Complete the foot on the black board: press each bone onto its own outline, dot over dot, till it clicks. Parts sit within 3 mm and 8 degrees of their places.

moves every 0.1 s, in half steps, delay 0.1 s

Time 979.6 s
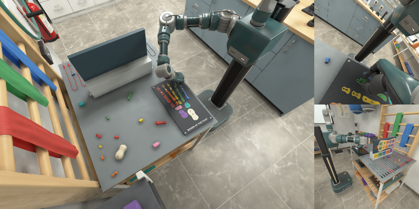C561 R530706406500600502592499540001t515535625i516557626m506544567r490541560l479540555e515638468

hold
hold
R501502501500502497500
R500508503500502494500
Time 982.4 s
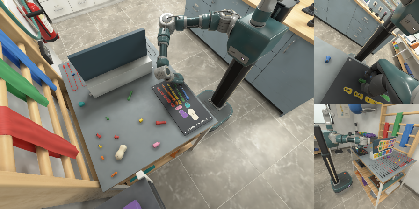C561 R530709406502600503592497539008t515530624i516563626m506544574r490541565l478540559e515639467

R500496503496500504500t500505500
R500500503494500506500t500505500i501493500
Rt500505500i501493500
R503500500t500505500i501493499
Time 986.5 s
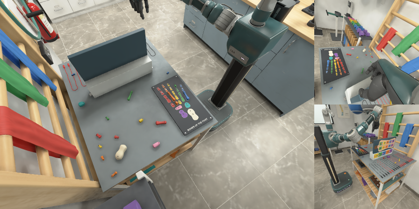C561 R482610451518598491462499408030t515516625i515577625m506544574r490540566l479539559e535613513

R489474511500520500500
R499490501
R504498499501500501500
hold
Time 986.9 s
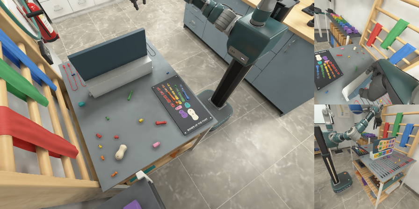C561 R478604455517598488446499416030t515516625i515577625m506544574r490540566l479539559e535610512

hold
hold
R504500499
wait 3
B500499502
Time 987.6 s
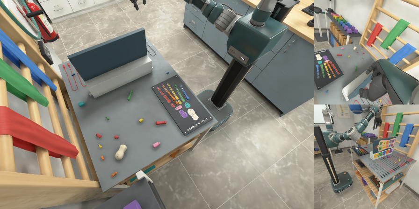C561 R479604455517598488447499415030t515516625i515577625m506544574r490540566l479539559e535610512

B500498508
B499495517
B499492527
B499489536
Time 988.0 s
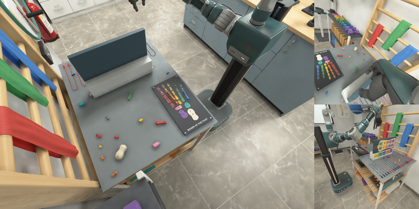C561 R478604450518598489450499414030t515516625i515577625m506544574r490540566l479539559e533610511

B499487543
B499484551
B499482558
B499481564
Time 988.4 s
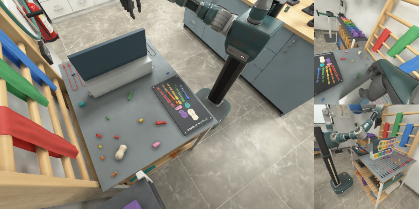C561 R474604434519598492462499408030t515516625i515577625m506544574r490540566l479539559e521610502

B499480569
B499478574
B499476577
B499476580
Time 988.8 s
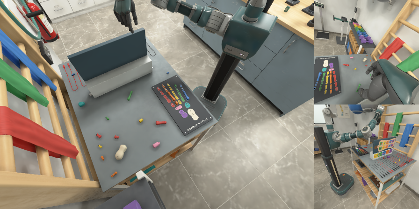C561 R474604407520598496483499402030t515516625i515577625m506544574r490540566l479539559e506610484

B499476581
B499476582
B499475582
B499476581
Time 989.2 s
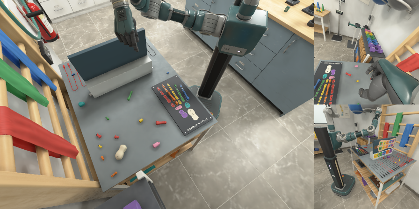C561 R480604376521598501507500400030t515516625i515577625m506544574r490540566l479539559e492610459

B499477578
B498478574
B498479569
B499480564
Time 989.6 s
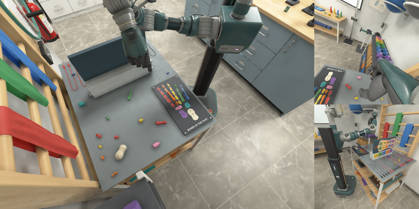C561 R495604348520598506532500405030t515516625i515577625m506544574r490540566l479539559e485610428

B499482558
B499485551
B499487544
B499490536
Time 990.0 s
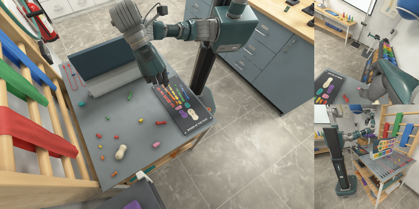C561 R505604333519598509546500411030t515516625i515577625m506544574r490540566l479539559e485610413

B499492527
B499495518
B500497509
hold
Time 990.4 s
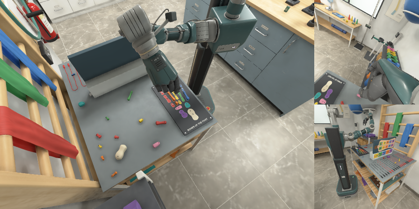C561 R512604327518598510552500415030t515516625i515577625m506544574r490540566l479539559e485610403

hold
hold
R499498501500502500500
R483500494500512500500
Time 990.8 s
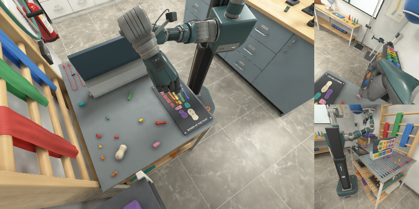C561 R512604327518598510552499415030t515516625i515577625m506544574r490540566l479539559e485610403

R463502486501522499500
R441508477501536496500
R424514468501546496500
R411528464501556496500
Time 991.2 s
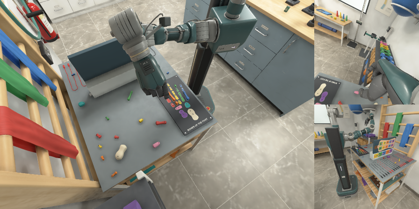C561 R500606321523597506529500404030t515516625i515577625m506544574r490540566l479539559e485611403

R405542461501562496500
R407556463499566496500
R413568466499566496500e483526520
R421580468499566496500
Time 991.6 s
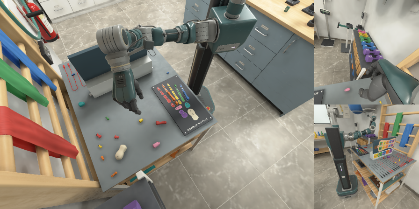C561 R480617311527596495482500402030t515516625i515578625m506544574r490540566l479539559e482616406

R431588473497566497500
R441598477497566497500
R448600478496564496500
R455604483496564496500
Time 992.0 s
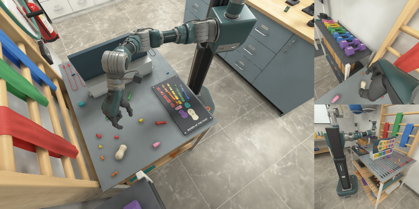C561 R467635306525595483443500418030t515516625i515578625m506544574r490540566l479539559e480622410

R460608486496566496500
R468612487494566497500
R472612489494566497500
R477614491494566497500e512502469
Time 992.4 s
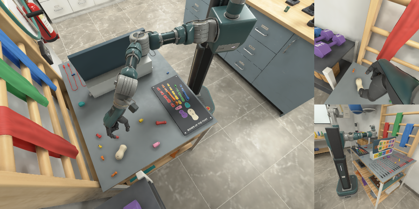C561 R458659301515594470411500454030t515516625i515578625m506544574r490540566l479539559e478627411

R480614491496566499500e520496452
R484612493494566500500
R489612494494564500500
R490604496494558500500
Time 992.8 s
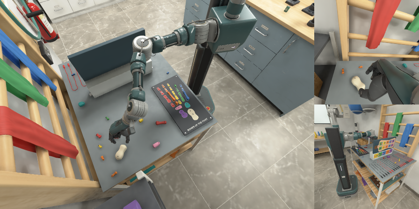C561 R453685299499593462400500501030t515516625i515578625m506544574r490540566l479539559e482628402

R494588497494550500500
R497566500497540500500
R499546501497528500500
R501522501499514501500
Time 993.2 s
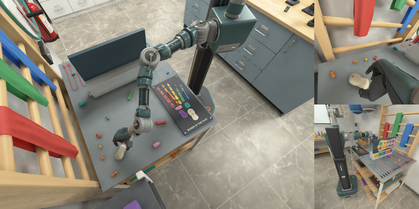C561 R451702298486592462406500534030t515516625i515578625m506544574r490540566l479539559e491633388

R501506504500506500500
hold
R503496503
hold
hold
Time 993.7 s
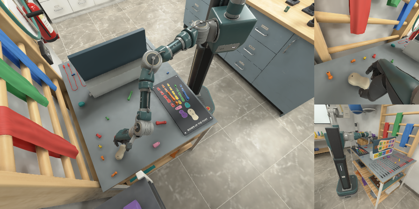C561 R451705298484591462408500539030t515516625i515578625m506544574r490540566l479539559e493635385

R501496501
R501494501
hold
hold
hold
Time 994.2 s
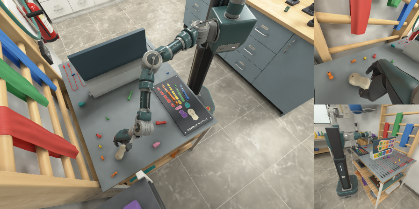C561 R451704297484591463408500539030t515516625i515578625m506544574r490540566l479539559e493635385

R492512497e516504482
R483528491e526518472
R487534493
R497534500
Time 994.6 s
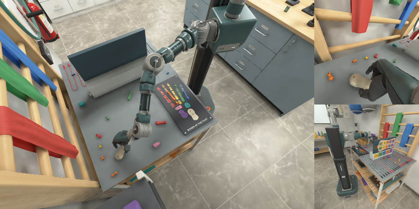C561 R448708296484591462408500539030t515516625i515578625m506544574r490540566l479539559e495636382

R501520504
R503508506t500504500i500497500
R501502504t500507500i500495500
R503502503i500495500
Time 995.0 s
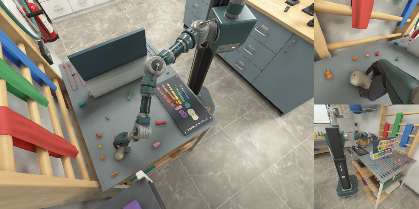C561 R448713296484591462408500539027t515518625i515576625m506544574r490540566l479539559e497639381

Rt500505500i500495500
Rt500505500i500495500
Ri500495500
Rt500501500i500499500
Rt501508498i501491498m500500499r500500499l500500499
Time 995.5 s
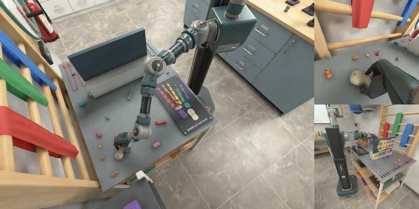C561 R448713296484591463408500539017t515525625i515570625m507544573r490540565l479539559e497639381

Rt501517495i502483495m500500497r500500497l500500497
Rt502523493i503477493l501500497
Rm500500497r500500497
Rt502522493m500500497r500500497l501501497
Rm500500497
Rm500500497r500500497
R503496506m500500497r500500497l500500498
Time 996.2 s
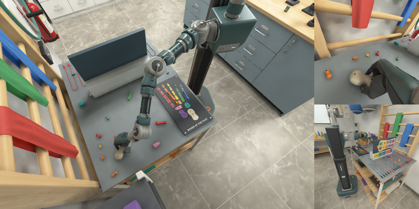C561 R448713296484591463408500539015t515526624i515569625m507544569r491540561l479540555e497639381

hold
Ri504477493m500500497r499501498l500501498
hold
hold
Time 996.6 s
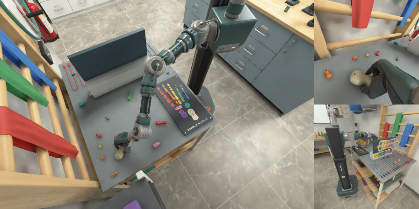C561 R448713296484591462408500539015t515526624i515569625m507544565r490540558l479540553e497639381

R504476504500496500500m500501498r500501499l500501499
R508454503500490500500
R524434502499476499500
R540424500497458497500r500502499
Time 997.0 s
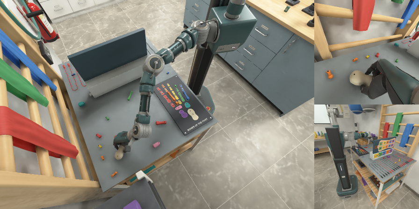C561 R449707296487591462406500533016t515526624i516569625m507545563r490542556l478542551e492634386

R551418503497442494500
R559418506500434494500
R562426509500432497500e464486572
R564436510500432497500
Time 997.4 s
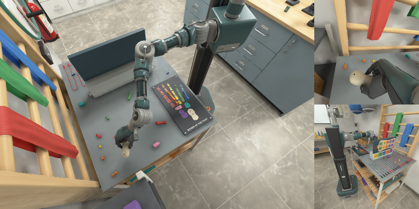C561 R459692296504591460400504497016t515526624i516569625m507545562r490543556l478542551e484630399

R565446515500432497500
R565454517501432499500
R564460519500432500500
R564466522500432500500
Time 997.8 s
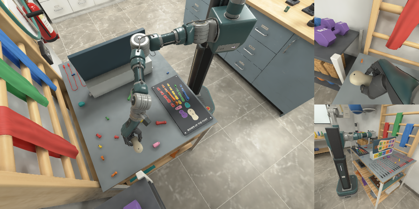C561 R474680299525591468414505449016t515526624i516569625m507545562r490543556l478542551e478630411

R562472523499432501500
R562478523499432501500
R561482522500432500500
R561484522500432500500
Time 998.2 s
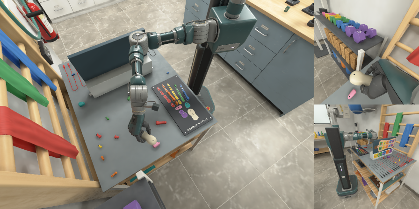C561 R489674305537592486455505411016t515526624i516569625m507545562r490543556l478542551e476632417

R561490522499434501500
R559494523499434501500t503522494
R558500524499432501500
R558504524499432501500e512488466
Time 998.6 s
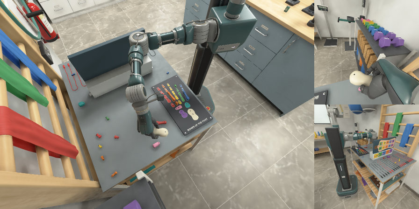C561 R500673309540592503497504400016t515526624i516569625m507545562r490543556l478542551e477631415

R558510527499432499500e516486462
R558514530499432499500
R556516531499432499500
R559522534499432499500
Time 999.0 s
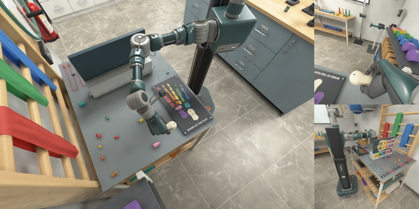C561 R512675315534592521546503411016t515526624i516569625m507545562r490543556l478542551e480629408

R562526537500434497500
R562530540501434499500
R563532544500432500500
R565536546500432500500t504523493i502478493e527504454
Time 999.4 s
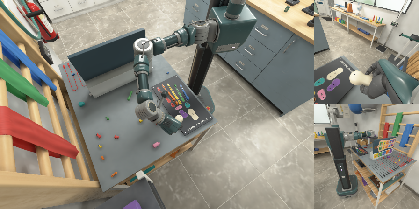C561 R524681323521591535583503444016t515526624i516569625m507545562r490543556l478542551e484629398

R568540549501434499500e529504455
R569544550501434499500e531504455
R569548556501434499500
R570550557499434499500
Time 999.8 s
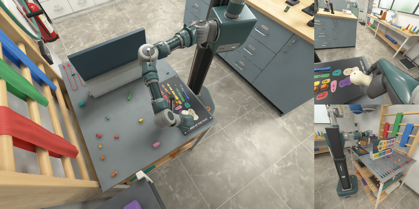C561 R537690334502591541600502492016t517526624i515568625m507545562r490543556l478542551e490630389

R566550556499438499500
R562548551500444500500t501523493
R551540543500456500500e530510468
R538530533499468499500e523508478
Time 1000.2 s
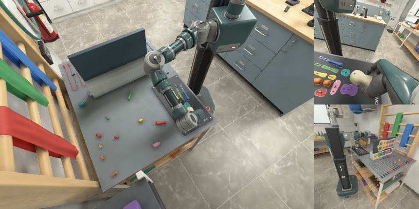C561 R550701345484591538593501538016t517526624i515568625m507545562r490543556l478542551e497634381

R520514520499484499500e511506489
Re503502497
hold
hold
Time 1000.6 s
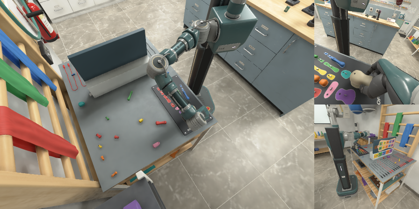C561 R555705350479591534586501551016t517526624i515568625m507545562r490543556l478542551e500634378

Rt500522493
hold
R501498501
R501500499
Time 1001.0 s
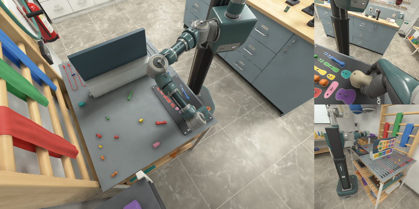C561 R555705350479591535586501551016t516526624i515568625m507545562r490543556l478542551e500634378

hold
hold
hold
R506504503503498503500
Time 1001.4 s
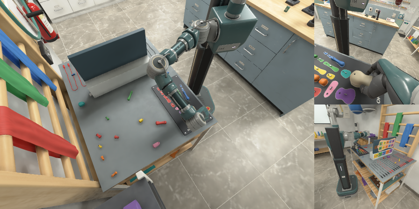C561 R555705349479591535586501551016t515526624i515568625m507545562r490543556l478542551e500634378

R507510501507496504500
R506512500
R503510500
R501508504
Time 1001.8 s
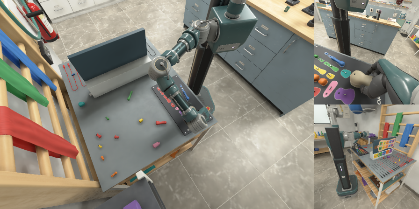C561 R556707349477590537585500552016t515526624i515568625m507545562r490543556l478542551e502636375

R501508504
R501508501
R501506501
hold
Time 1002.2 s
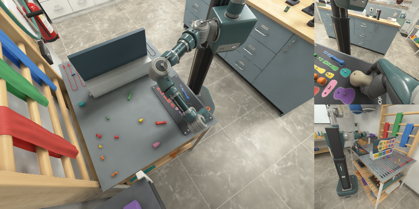C561 R556709349477590537585500552016t515526624i515568625m507545562r490543556l478542551e503637375

hold
hold
Rt500512497i502488497
Rt501500500i500499500
R501500501t500499500i500501500
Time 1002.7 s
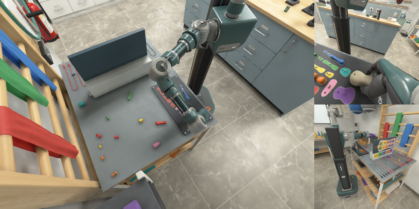C561 R556710349477590537585500552016t515525624i515569625m507545562r490543556l478542551e503637375

R501500501t500499500i500502500
Rt500499500i500502500
Rt500498500i500502500
Rt500497500i500502500
Ri500501500m500500501
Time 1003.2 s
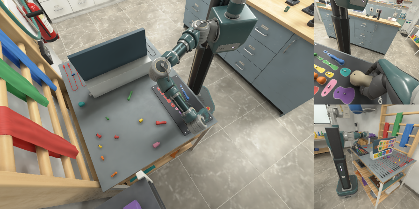C561 R556710349477590537585500552022t515522625i514572625m507545562r490543556l478542551e503637375

Rm500499505r500499502l500500503
Rm500499506r500498506l500499503
R503492503m500500506r500498504l501498506
R503482503m500500506r500498506l500499503
R501472501m499500505r500499505l500500503
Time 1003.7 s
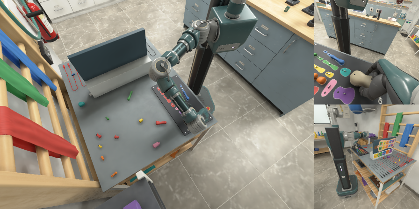C561 R556709349477590537585500552023t515520625i514573625m507544569r490541561l479540556e503636375

R500468503m499499504l500500502
R497474508493500496500t500506500i500495500r500500503l501499503e483484514
R494486517480500489500r500500501
R493494518479500487500i500495500
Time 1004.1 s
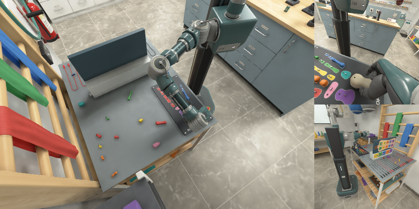C561 R555704349478591535585500552021t515521625i515572625m506543574r490540565l478540558e501634377

R496498513489500491500t500505500i500495500
Rt500505500i500495500
Rt500505500i500494500
Rt500505500i501494500
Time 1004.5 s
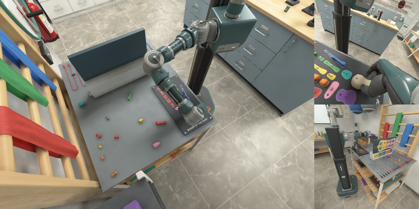C561 R554703351484595526585500552011t515529625i515566626m506543574r490540566l479539559e495633383

Rt500505500i501494500
Rt500505500i501494500
Rt500505500i500494500
Rt500505500i500494500
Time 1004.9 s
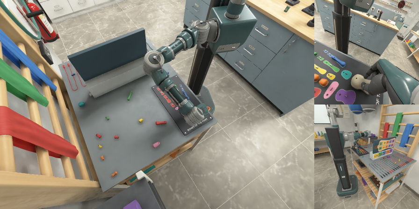C561 R554703351484595526585500552001t515534625i516559626m506543574r490540566l479539559e495633383

Rt500505500i501494500
R501502501t500505500
R501506501t500503499i501495499
R501512501t500508497i501490497m500500499r500500498l500500499
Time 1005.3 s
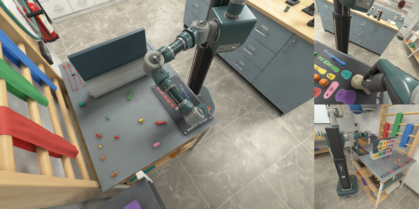C561 R554704351484595527585500552000t515540625i517553626m506543574r490540566l479539559e495633382

R501520504t501513495i502485495m501500497r500500497l500500497
R501526504t501516495i503484494r500500497l501500497
R500532506t500515494i503486494m500500497r500500497
R499534507t498507498i500497499m500500497r500500497l500500498
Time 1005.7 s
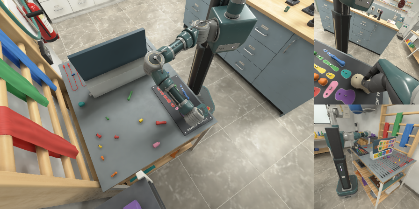C561 R555704351484595526585500552000t517540625i517550625m507543571r490540563l479539557e496634382

Rt497504499i498500500m500501498r500501498l500501499
R499534510t497508498i498495498r500501500
Rt498516494i502486494m500501498r500501499l500501499
Ri502485494m500500497r499501497l500500498
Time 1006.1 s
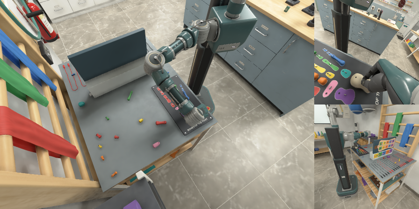C561 R555704350484595525585500552000t518541625i518552626m506544569r491541561l479540555e496634382

R499522510m500500497l500500498
R499500513m500500497r500501497l500501498
R486484500501510499500t497511496i498488495m500500499r500500499l500500499
R463474477497528500500t498495500i497501499m500500503r500500502l500500502e476488527
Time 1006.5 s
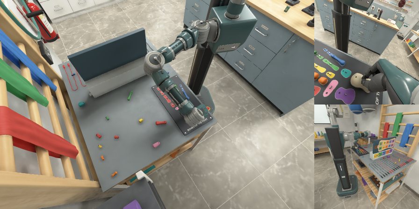C561 R554704351484595526585500552000t517542624i521551626m506544565r490541558l478541553e496634382

R437468456494544500500t498478501i496520501m500499507r500499504l500499504e470486541
R417470444493556501500t499472500i497529500m500499508l500499503e467492544
R401476440490564501500i497525500m500500506r500498504l500500502e464496552
R394480441489566503500i498513499l500500502e467496552
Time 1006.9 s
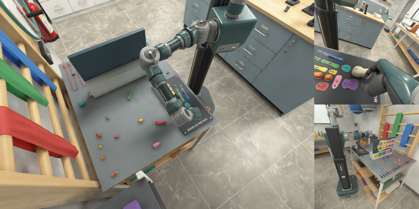C561 R542699342491596527597502525016t515524625i517567627m506543571r490541561l478540556e489632390

R390486448487564504500r500499503
R386490453486564506500
R383496458484564507500r500501501l501500501
R380500464486562508500r500501501l501499502
